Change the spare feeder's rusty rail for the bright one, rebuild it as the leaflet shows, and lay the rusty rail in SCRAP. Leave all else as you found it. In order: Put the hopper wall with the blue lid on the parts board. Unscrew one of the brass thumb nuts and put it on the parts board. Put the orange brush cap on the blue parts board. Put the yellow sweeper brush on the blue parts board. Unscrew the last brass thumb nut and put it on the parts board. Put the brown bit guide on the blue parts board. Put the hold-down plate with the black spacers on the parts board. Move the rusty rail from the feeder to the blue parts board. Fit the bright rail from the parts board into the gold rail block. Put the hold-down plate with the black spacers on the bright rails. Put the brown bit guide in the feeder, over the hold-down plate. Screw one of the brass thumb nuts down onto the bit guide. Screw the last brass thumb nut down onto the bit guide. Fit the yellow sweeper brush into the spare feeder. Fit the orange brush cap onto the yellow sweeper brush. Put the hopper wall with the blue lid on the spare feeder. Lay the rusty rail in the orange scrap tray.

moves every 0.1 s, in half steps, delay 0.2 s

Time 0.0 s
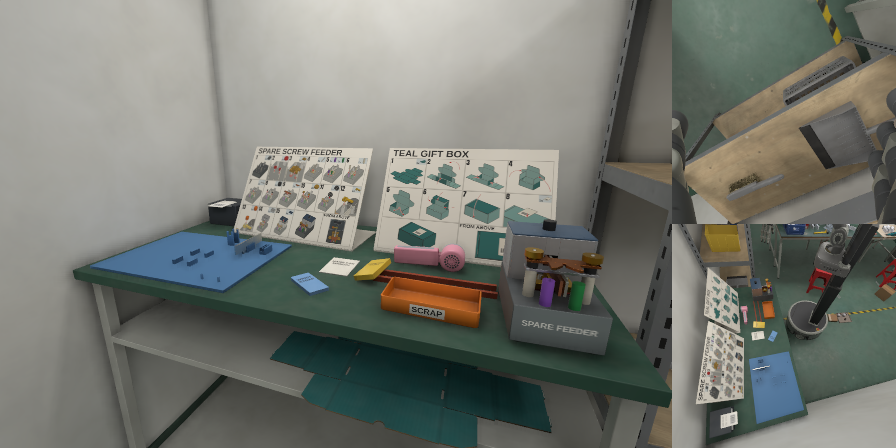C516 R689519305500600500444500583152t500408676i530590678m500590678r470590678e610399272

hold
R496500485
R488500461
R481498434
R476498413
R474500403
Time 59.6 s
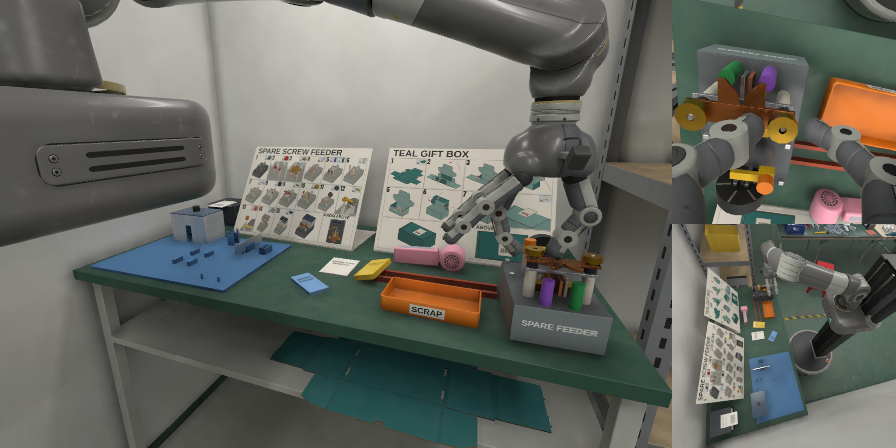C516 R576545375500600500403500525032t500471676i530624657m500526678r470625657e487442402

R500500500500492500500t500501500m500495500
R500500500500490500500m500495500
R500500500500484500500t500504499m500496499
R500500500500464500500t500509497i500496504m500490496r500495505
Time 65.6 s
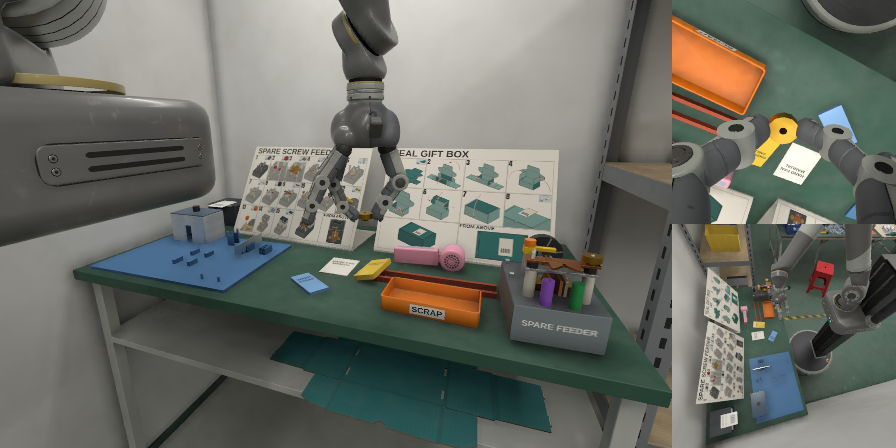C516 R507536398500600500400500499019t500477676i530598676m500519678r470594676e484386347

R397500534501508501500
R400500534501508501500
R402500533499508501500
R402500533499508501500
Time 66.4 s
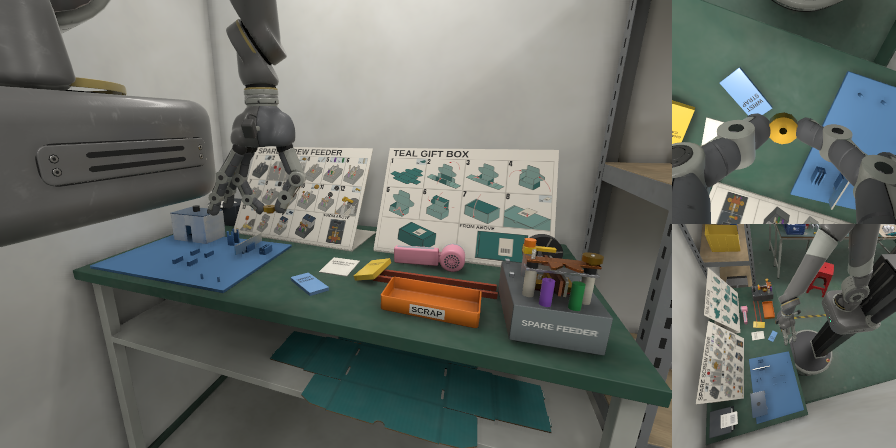C516 R465536413500600500401500511019t500477676i530598676m500519678r470594676e468384358

R404522533499508501500
R404530530499508501500
R406534531501508501500
R406534531501508501500
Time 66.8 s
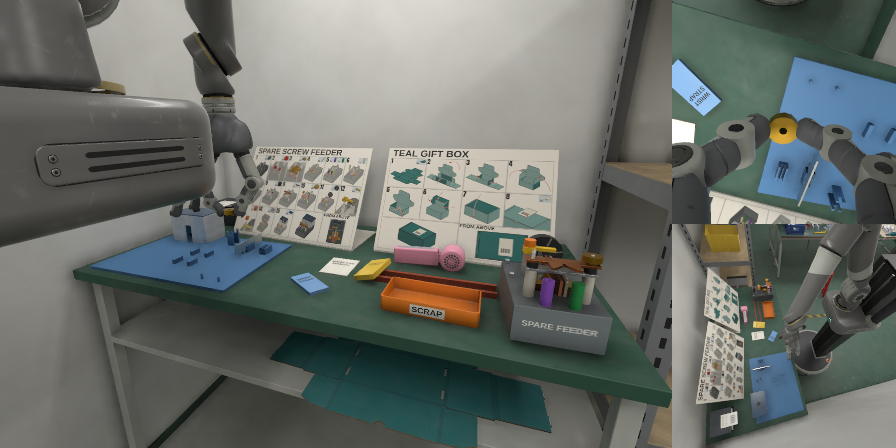C516 R444540421500600499402500517019t500477676i530598676m500519678r470594676e459387368

R406534531501508501500
R406534531501508501500
R406536531501506501500
R406536531501506501500
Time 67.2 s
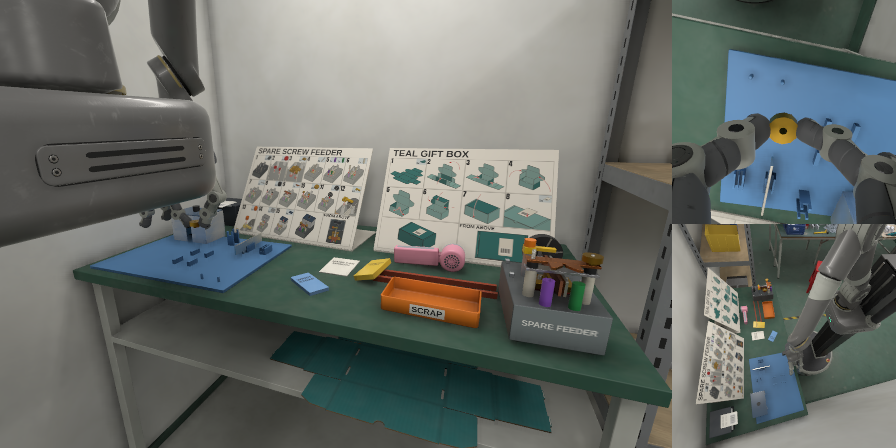C516 R420549429500600499403500525019t500477676i530598676m500519678r470594676e445396383

R406534531500508500500
R407534530501508499500
R407536530503508500500
R407536530501508501500
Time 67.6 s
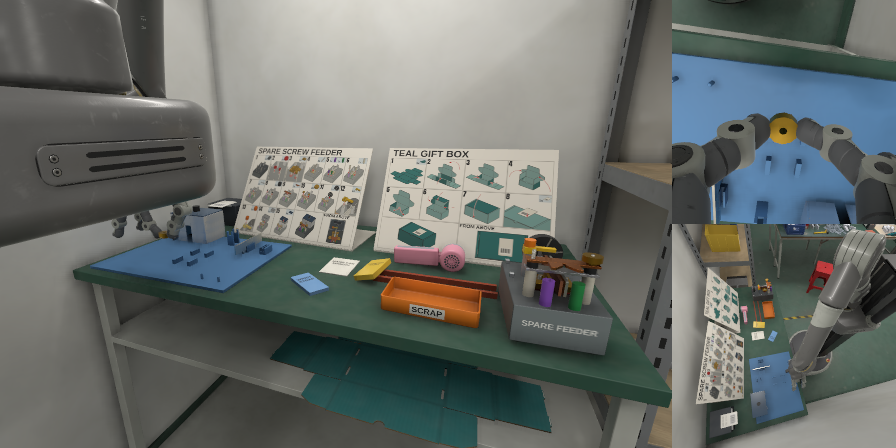C516 R399557436501600499405501531019t500477676i530598676m500519678r470594676e431406392

R416540530501508501500
R428544525501506501500
R455550515
R483550506
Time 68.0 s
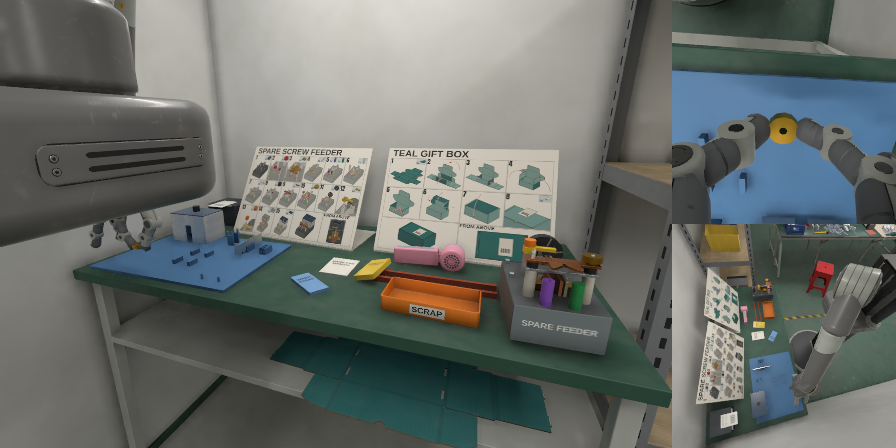C516 R380566443501600499407501536019t500477676i530598676m500519678r470594676e419418398

R499540501
R501524501
R501510499
R501502499
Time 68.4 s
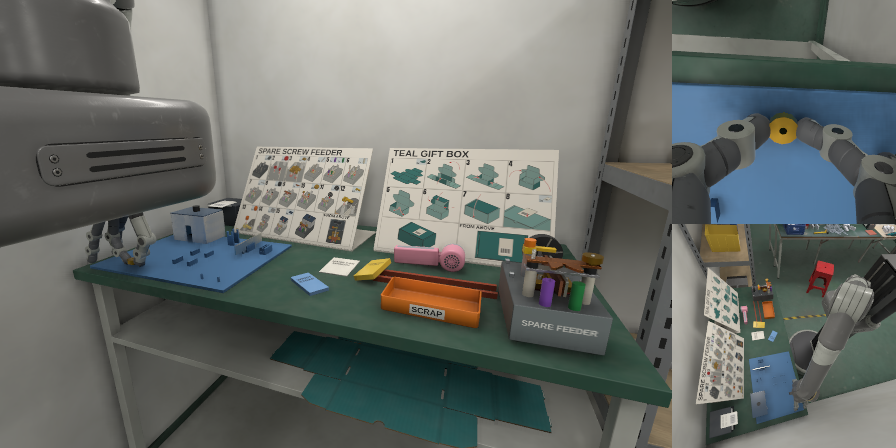C516 R378575444500600499407500536019t500477676i530598676m500519678r470594676e415425402

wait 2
Rt500509497m500486495
Rt500503499m500495498
Rt500499500m500501500
Rt500498500m500502500
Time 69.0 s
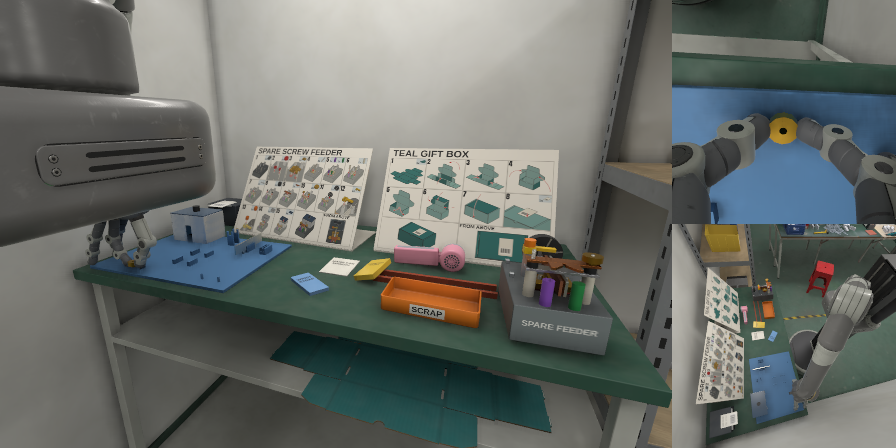C516 R378575443500600500407500536019t500477676i530598676m500519678r470594676e415425402

Rt500497500m500503500
Rt500496500m500503500
Ri500503498m500503500r500504498
Ri500510494r500511495
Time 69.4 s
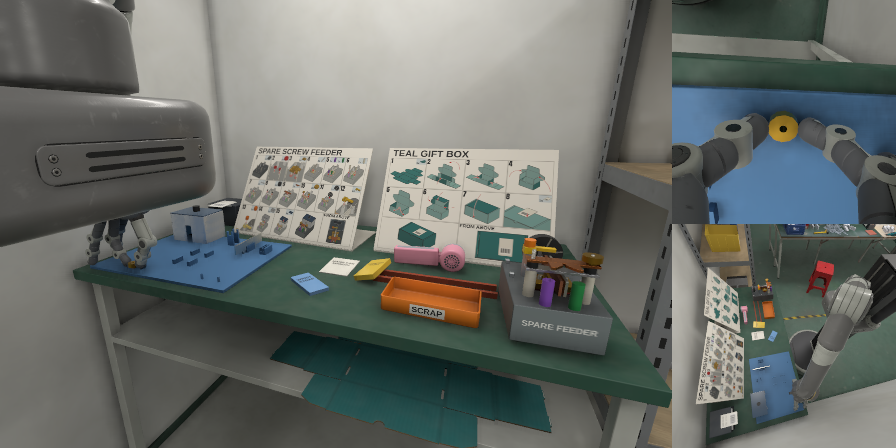C516 R378575443500600500407500536025t500475676i530598676m500522678r470594676e416425402

R500498500i500516490m500502500r500519490
R500476500500504500500i500516490r500517490
R504452499500506500500i500515489r500515490
R525440494500510500500i500512491r500512491
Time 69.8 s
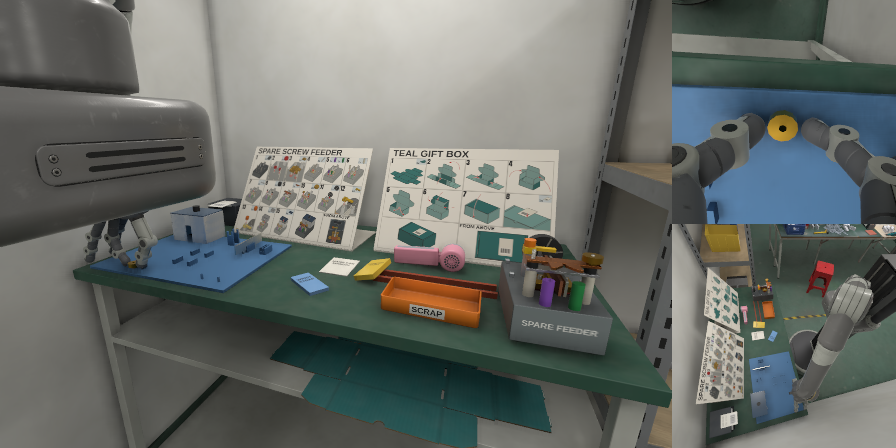C516 R378575443500600500407500537030t500472676i530609669m500525678r470608669e416425401

R552440486500514500500i500509493r500509493
R576450482500516500500r500506495
R593462479499518499500i500502498
R600468477499518499500
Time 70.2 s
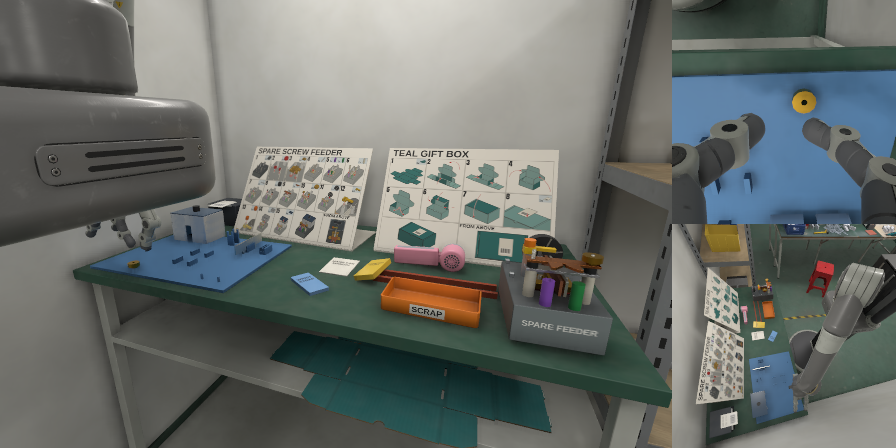C516 R388561441500600501411499546031t500472676i530624657m500526678r470623659e423411395

R600468477499520499500r500501499
R601468476499520499500i500503497
R601468476499518499500
R600468477499518501500
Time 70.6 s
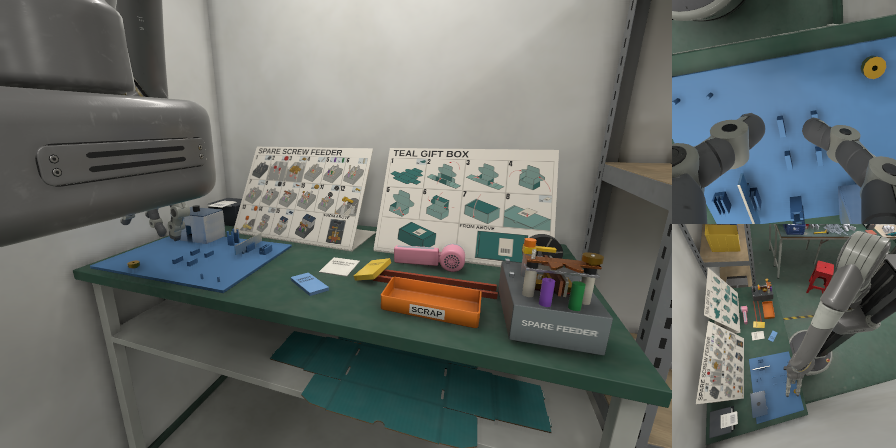C516 R408554436500600501418500557031t500472676i530621660m500526678r470624657e432403390

R600468477499520501500
R601468476499520499500
R599468476499518499500i500504496
R600468477499518499500
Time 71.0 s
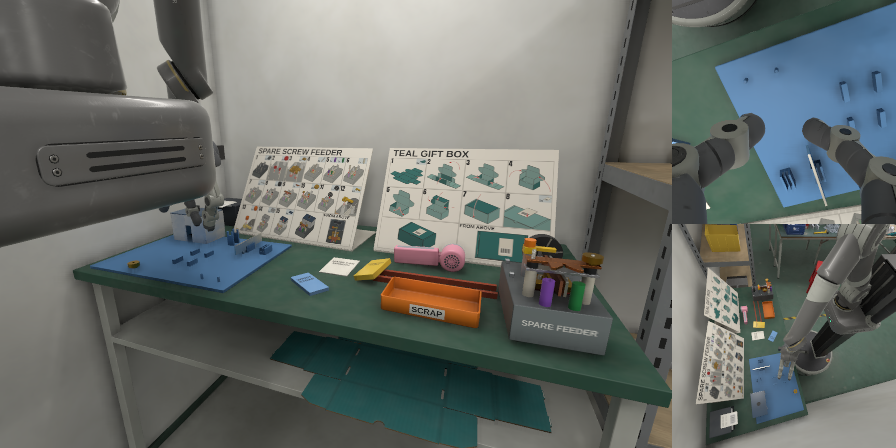C516 R430547431499600501428499569031t500472676i530622660m500526678r470624657e445395382

R603472477499520499500
R601480476499520499500
R603488477499520499500
R604494476499518499500
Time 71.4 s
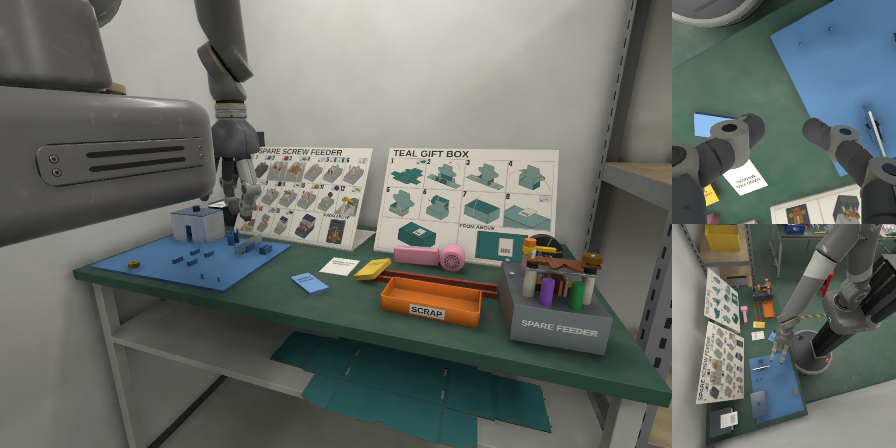C516 R453540425500600501438499579031t500472676i530622660m500526678r470624657e456389372

R606498477500518500500
R604498476500520500500
R604498476499520499500
R604498476499518499500
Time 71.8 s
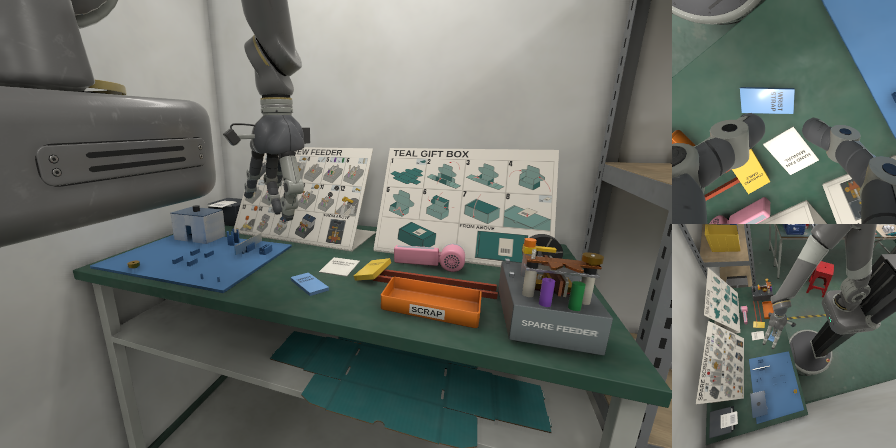C516 R479539419500600500452499588031t500472676i530622660m500526678r470624657e468387365

R604498476500518500500
R607498476500520500500
R606498474499520499500
R604498476500518497500
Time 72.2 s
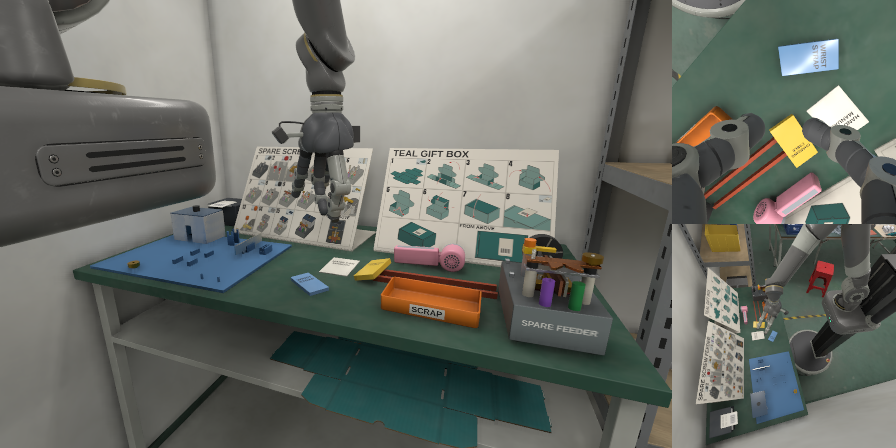C516 R499539414499600500464500593031t500472676i530622660m500526678r470624657e475388363

R604496476501518499500
R604498476500520500500e537516494
R606498477500520500500
R606498477499518499500
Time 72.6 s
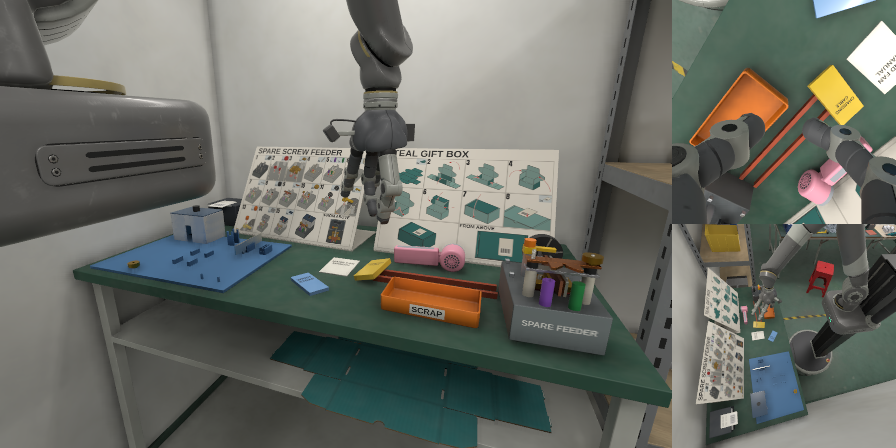C516 R523538408500600500478500598031t500472676i530622660m500526678r470624657e485391359

R606498474500518497500
R603498474501520499500
R604498476500520500500
R607498476501518499500
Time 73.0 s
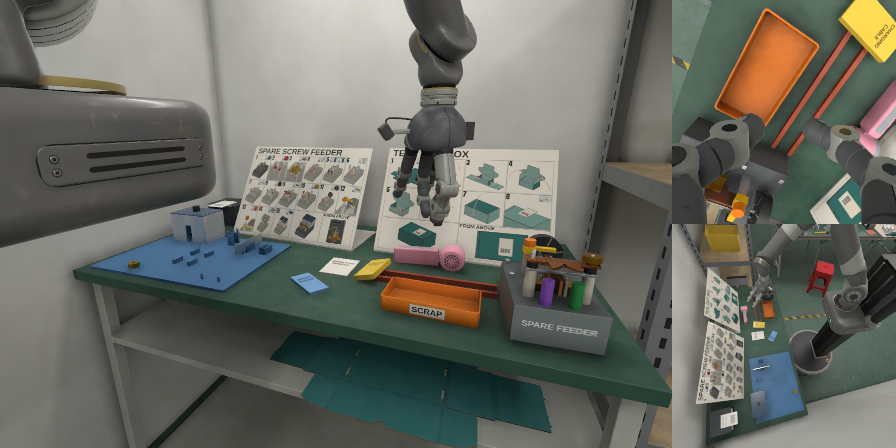C516 R546538402500600500493500600031t500472676i530622660m500526678r470624657e494396358

R604500476501518499500
R600504474504518499500
R594508477507518498500
R573508482508514497500
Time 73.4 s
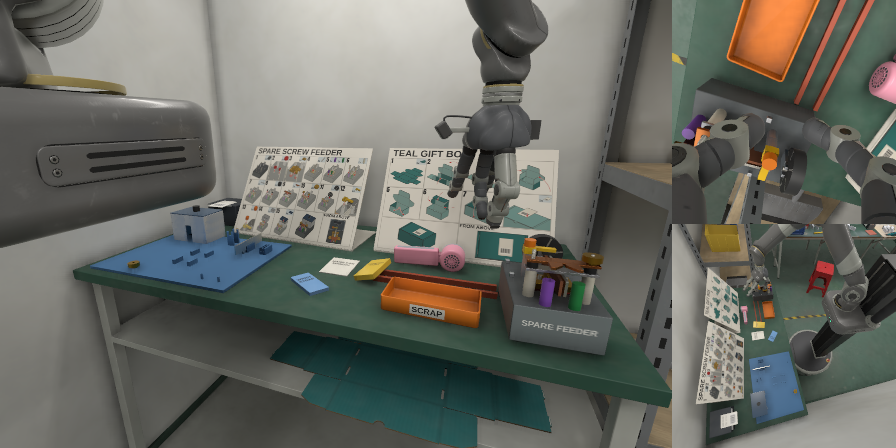C516 R570538396500600501507499600031t500472676i530622660m500526678r470624657e504404356

R549506486507510498500
R524502493504504499500
hold
R500500500
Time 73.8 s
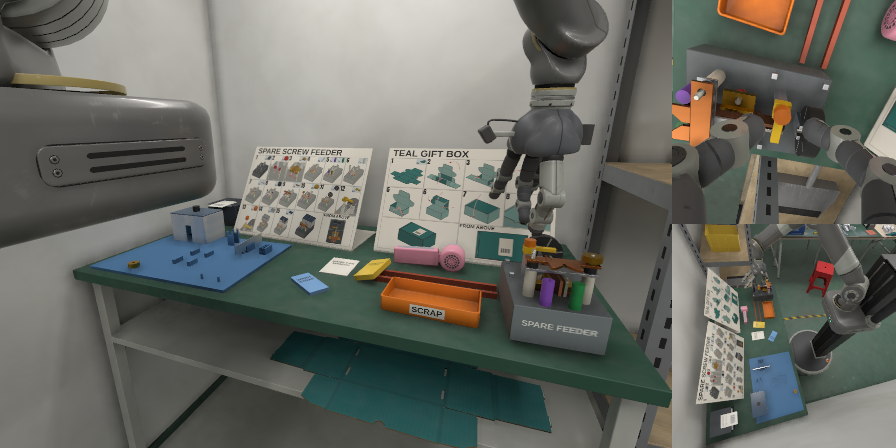C516 R584539392500600506517494598031t500472676i530622660m500526678r470624657e514411352

hold
R500502500t500503500i500503497m500497500
R500516500t500503499i500502498m500496499r500499501
R500532500t500502500i500503497m500498500r500501500
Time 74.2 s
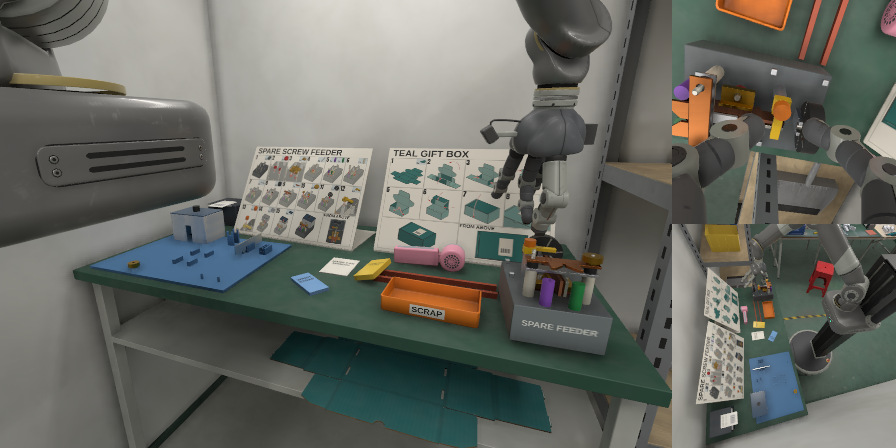C516 R585539392501600506517494598031t500472676i530622660m500526678r470624657e513411352

R500536500t500503499i500503497m500495498r500499501
R500528500t500501500i500504496m500499500r500500499
R499522499t500503499i500503497m500495499r500499501
R500518500t500507498i500500499m500490497r500498501
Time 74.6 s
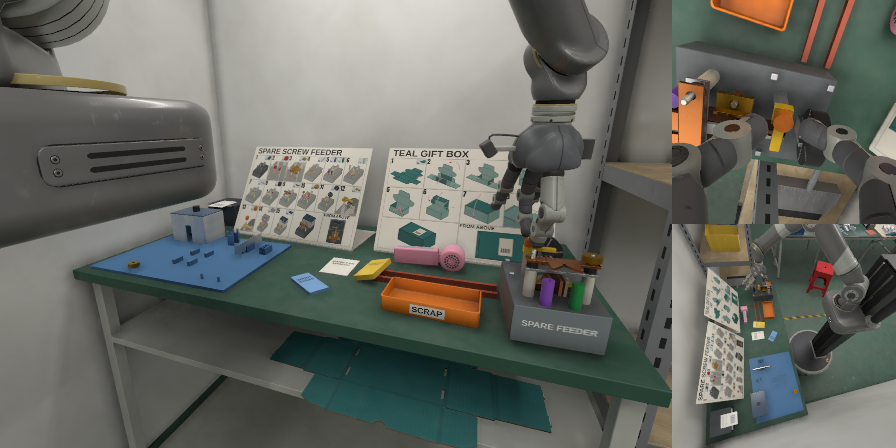C516 R585546392501600506517494598024t500475675i530620661m500522677r470623658e515414353

R500512500t500501500i500504496m500499500r500503497
Rt500498501i500503497m500504502r500503497
Ri500503497m500507503
hold
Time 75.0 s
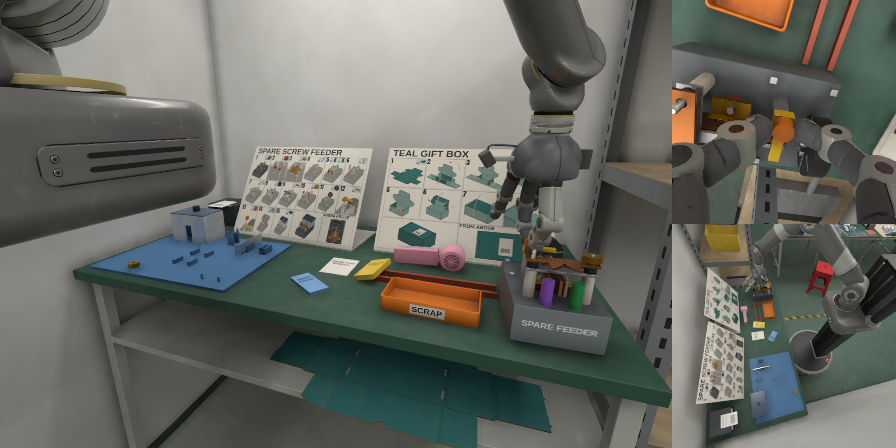C516 R585549393501600506516494598017t500478674i530618663m500518676r470622659e517416354

Rt500502501i500508493m500497500
Rt500504500m500493499
Rt500505500
Rt500505500m500494500
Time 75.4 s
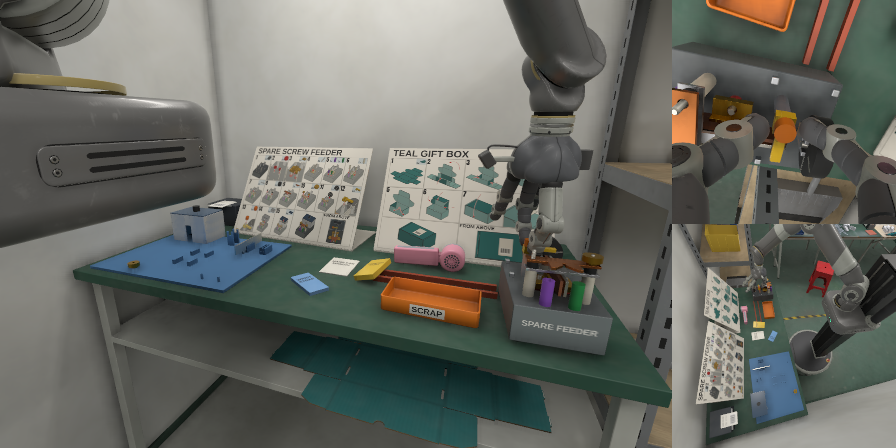C516 R585549392501600506517494598022t500476676i530618663m500522679r470624657e517416354

Rt500505500m500499500
R500500500t500501500m500498499
Rt500509496i500501499m500484493r500497502
Rt500519491i500497502m500468484r500493506
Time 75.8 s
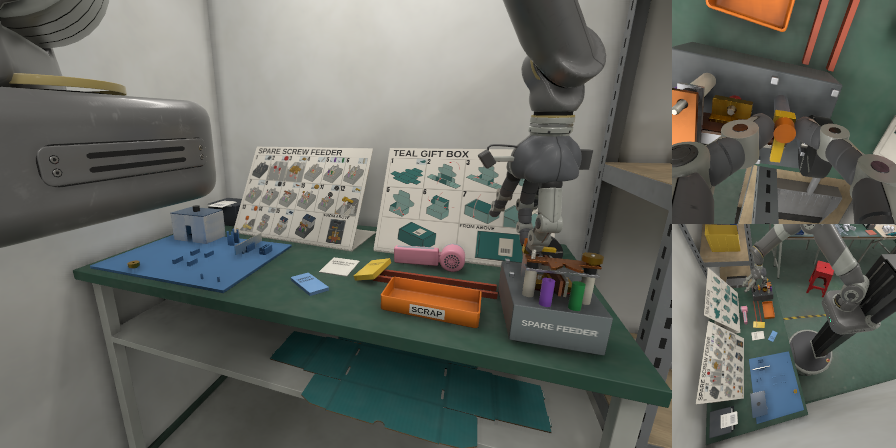C516 R585549392501600506517494598015t500480676i530622659m500518679r470624657e517416354

Rt500527486i500493505m500457475r500492506
Ri500492506m500459476r500492506
R500498500t500527487i500495504m500459476r500492506
Ri500498501r500492505
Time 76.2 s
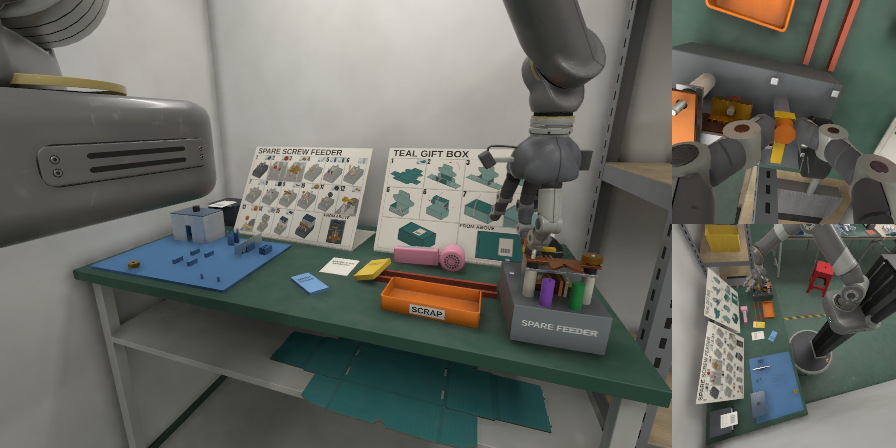C516 R585549393501600506516494598010t500482675i530614666m500516677r470617663e517416354

Ri500499500r500492505
Rt500526487r500492505
Ri500495503r500492505
Ri500493504r500492504
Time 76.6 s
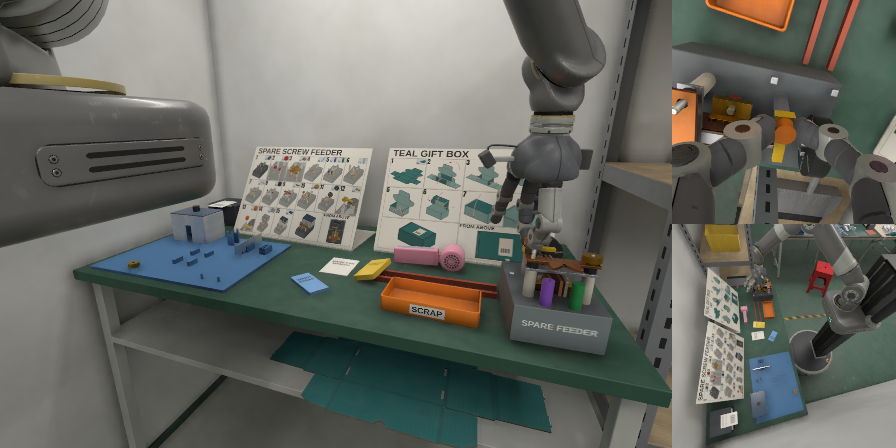C516 R585549393501600506517494598010t500483675i530608670m500516677r470607669e517416354

Ri500493504r500492504
Rt500524488i500495503m500461478r500492504
R500496500t500520491i500496502m500467483
R500492500t500517493m500472487
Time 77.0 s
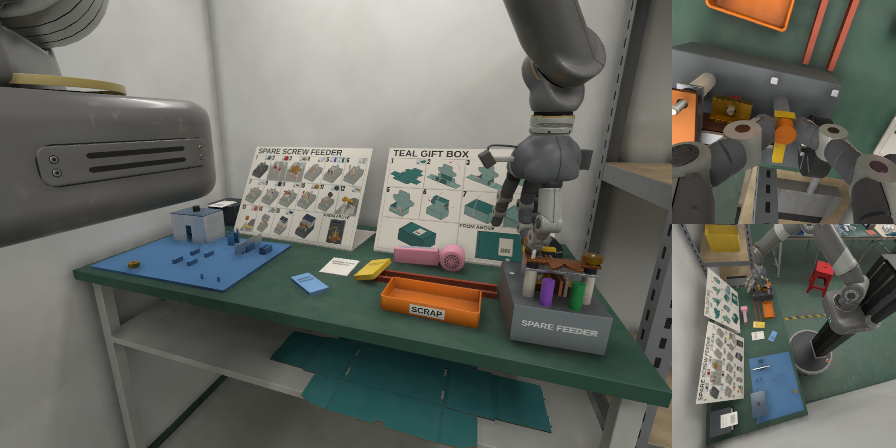C516 R585549393501600506517494598010t500483675i530601674m500516677r470598674e517416354

R500490500t500515494m500475489
R500490500t500512495i500497501m500478490r500498501
R500492500t500509497m500483493
Rr500499500
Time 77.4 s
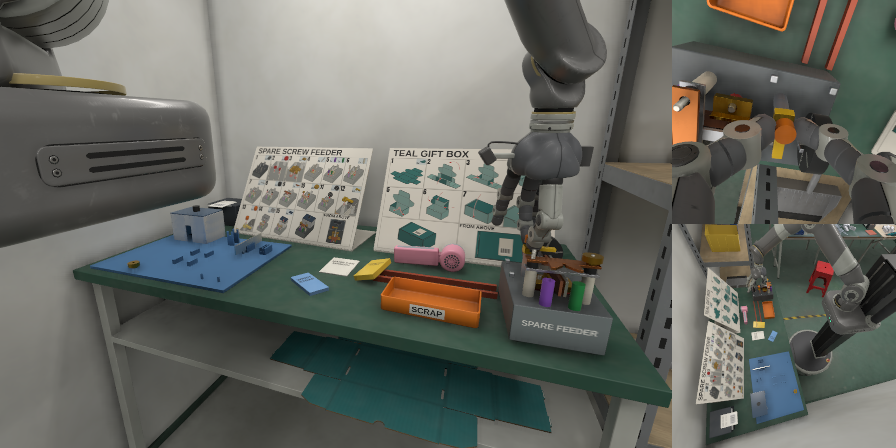C516 R585547393501600506517494598011t500482675i530598675m500516678r470594676e516415353

Rt500510496i500498501
hold
hold
R500492500
R500484500
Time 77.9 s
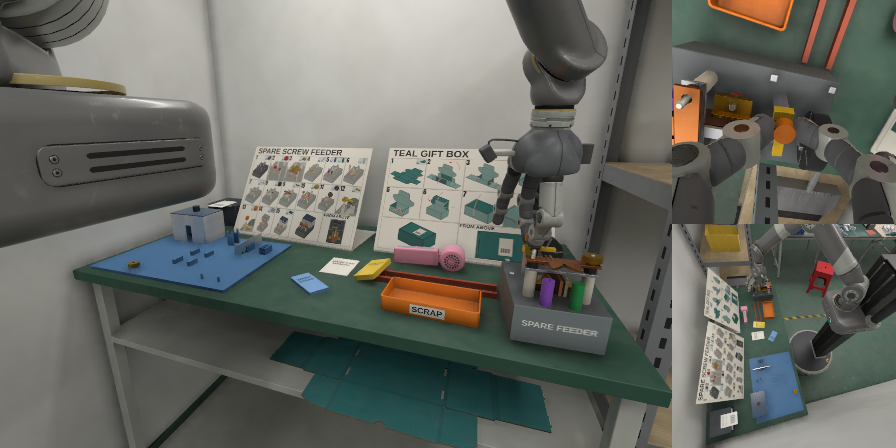C516 R585547393501600506517494598011t500482675i530595677m500516678r470593677e516415353

R500474500
R497470500r500501500
R486470503494502500500
R472472506487502502500
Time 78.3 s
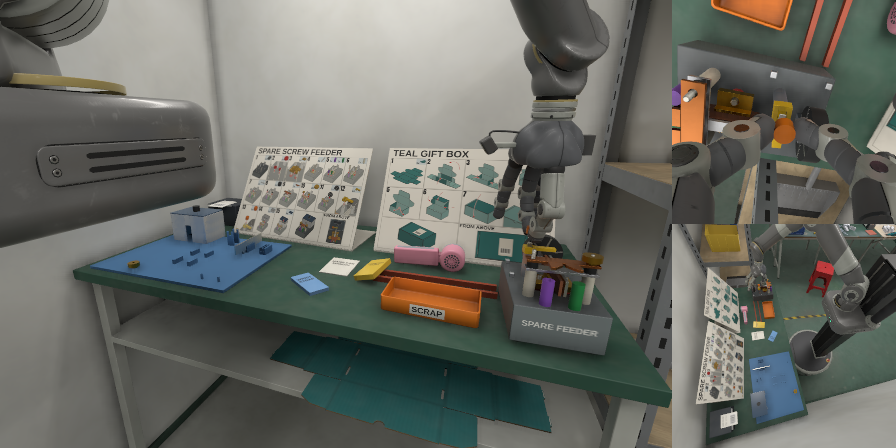C516 R585542393501600506517494598011t500482675i530594677m500516678r470593676e515413353

R441482515490502502500
R411494520
R396500519497502500500
R394500520499504501500
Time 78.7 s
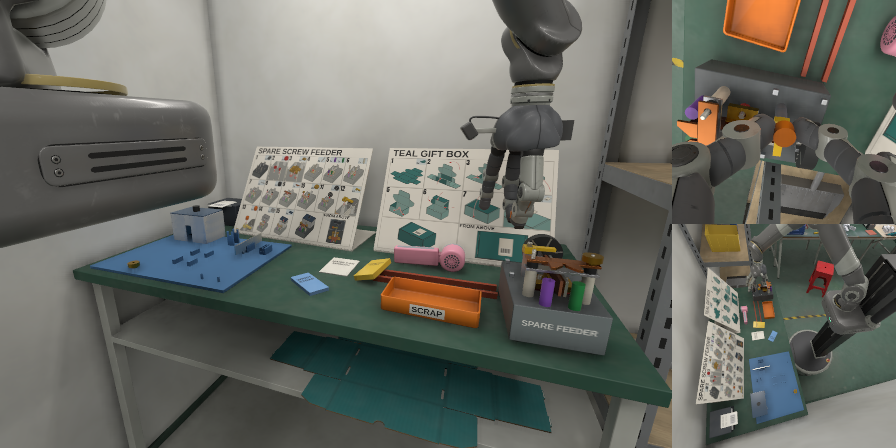C516 R575538395500600501518499598011t500482675i530594677m500516678r470594676e509408356

R394500523500504500500
R394500520500504500500
R393500519
R394500520500504503500
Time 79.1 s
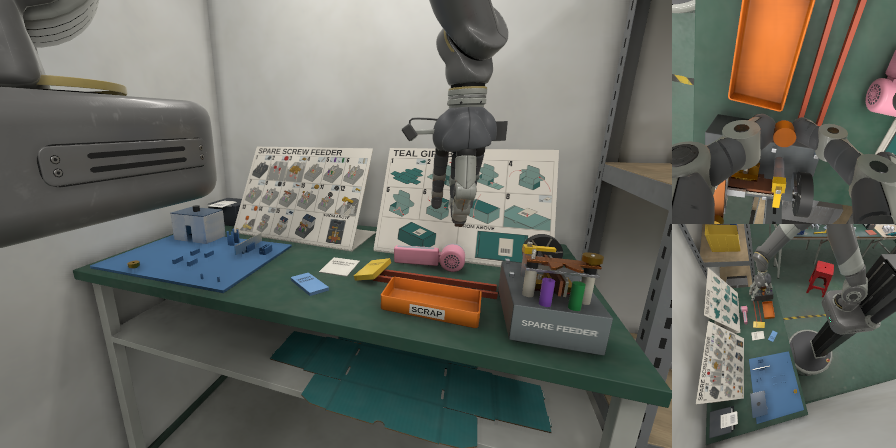C516 R551538400501600500521500598011t500482675i530594677m500516678r470594676e497399359

R394500523
R396500521499502501500
R394500520499504501500
R394500520
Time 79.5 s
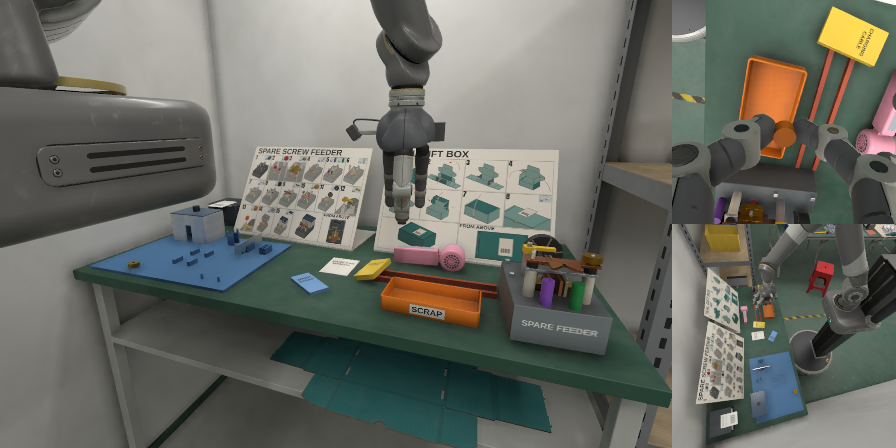C516 R528538405501600500523500597011t500482675i530594677m500516678r470594676e485392361

R394500520500502500500
R394500520500504500500
R394500520500504503500
R396500521500502503500
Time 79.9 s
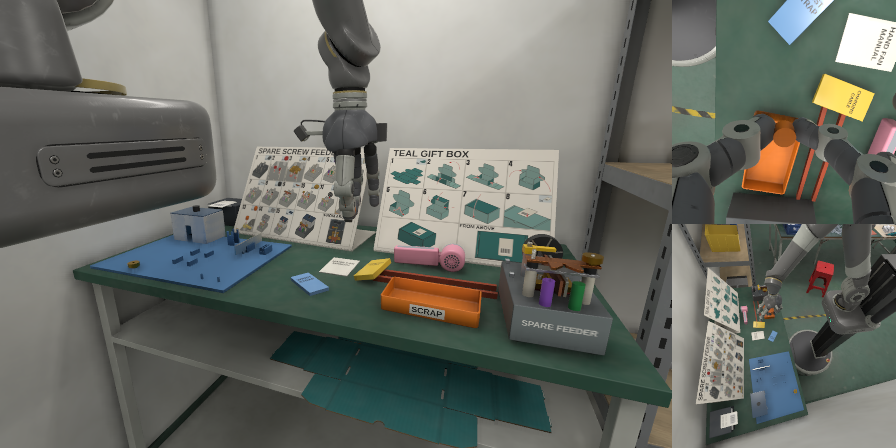C516 R501538410501600500527500596011t500482675i530594677m500516678r470594676e470387363

R394500520499502501500
R396500521500504500500
R394500520
R394502520500502503500
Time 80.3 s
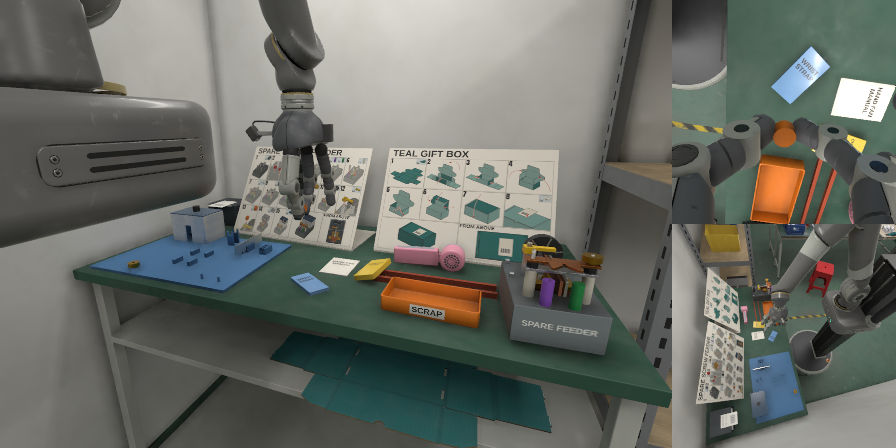C516 R480538414500600500528500596011t500482675i530594677m500516678r470594676e462386365

R400512520500504503500
R407526518500504500500
R414544517500504500500
R418558515
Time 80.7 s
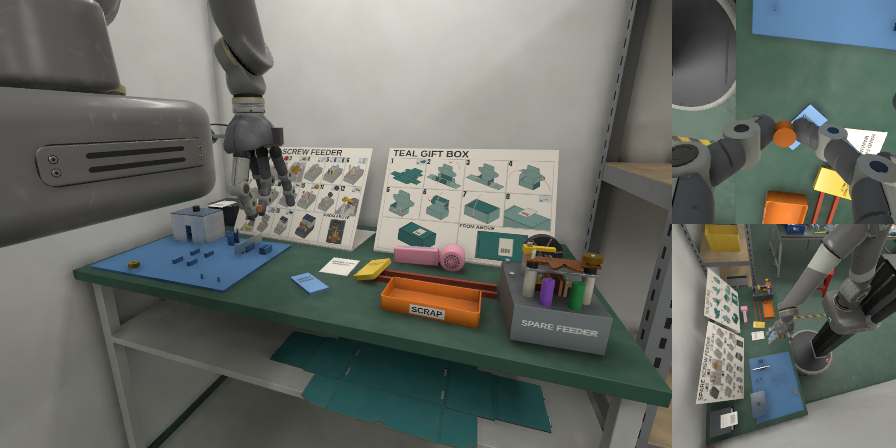C516 R455541420500600500532500595011t500482675i530594677m500516678r470594676e448387370

R424568515501502501500
R427574515501504501500
R431576514
R435572512501502501500
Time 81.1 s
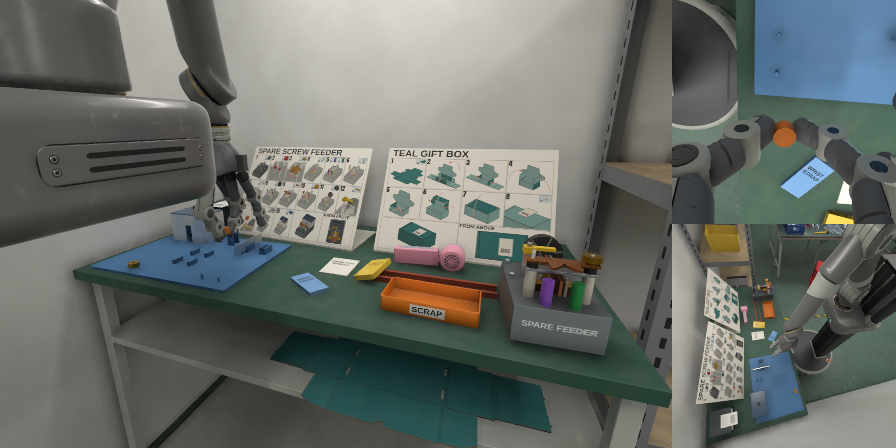C516 R440554423500600499534501594011t500482675i530594677m500516678r470594676e441393380

R451554511501502501500
R466536506
R482518502
hold
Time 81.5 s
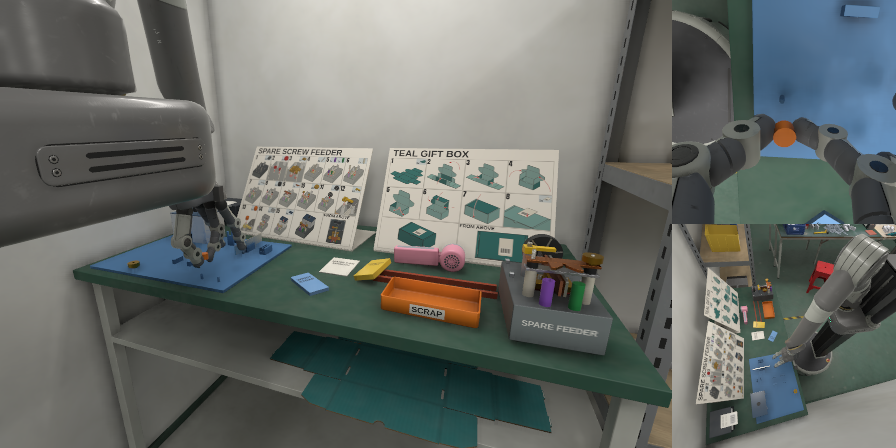C516 R427568426500600499536501593011t500482675i530594677m500516678r470594676e431405391

R501500501
hold
hold
R500500500501502499500
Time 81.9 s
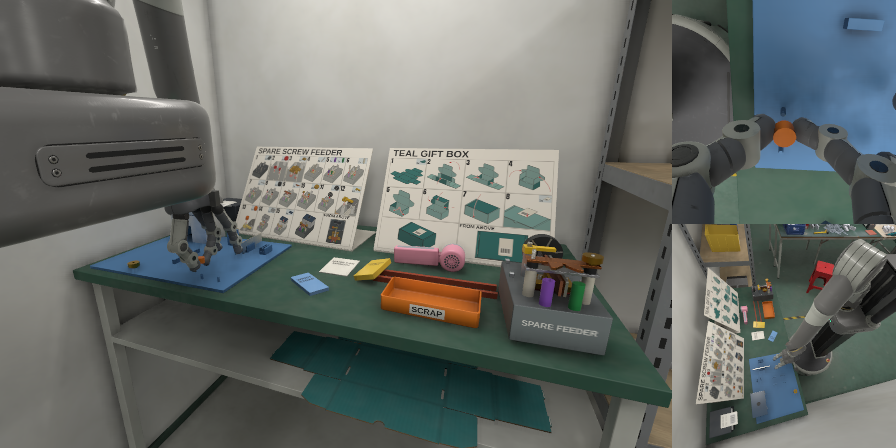C516 R426569426500600500535500594011t500482675i530594677m500516678r470594676e430407393

R499506499
R499518499500500500500
R499524499
R499520501
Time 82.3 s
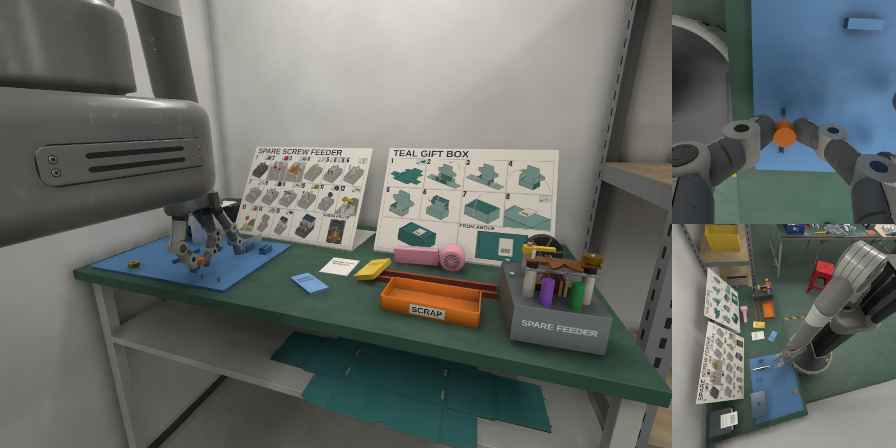C516 R425570426500600500536500593011t500482675i530594677m500516678r470594676e429407393

R499516499
R499514499
R500510500
hold
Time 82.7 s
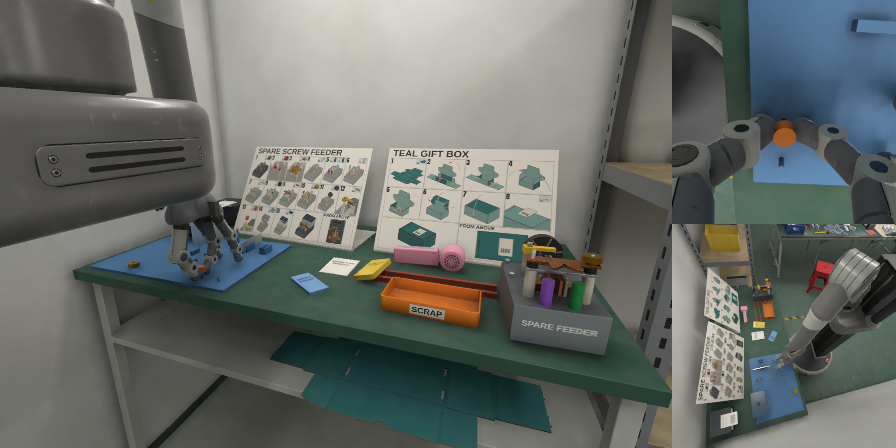C516 R425575426500600500536500593011t500482675i530594677m500516678r470594676e429411396

hold
R500502500t500506498m500491497
Rt500501500m500499500
Rt500499500m500501500
Rt500497500m500502500
